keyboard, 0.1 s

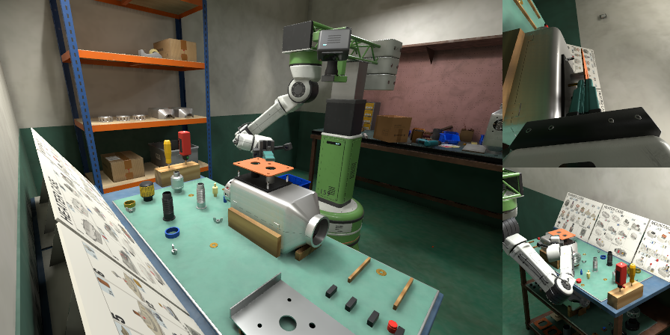R 62 206 720, 7 0 -100, 0 -100 0, 2. Base. Camera 407, 1 30 95, 100 -2 0

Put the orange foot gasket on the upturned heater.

> f3 x2
